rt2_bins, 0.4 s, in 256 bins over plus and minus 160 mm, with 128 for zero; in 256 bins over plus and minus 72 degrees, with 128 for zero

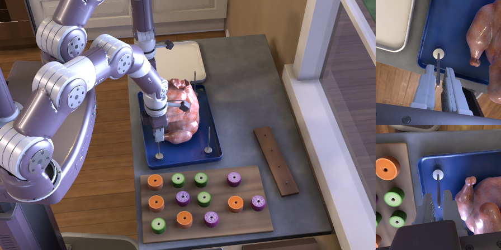R 302 197 933, 1 1 -100, -33 94 0, 16. L 238 460 924, 0 1 -100, 32 -95 -1, 16. Base. Camera 465 -837 2195, -4 65 -76, 100 7 0

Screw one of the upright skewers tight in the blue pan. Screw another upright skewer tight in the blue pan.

0 128 128 128 128 128 128 254 128 128 128 128 128 129 255 128 128 128
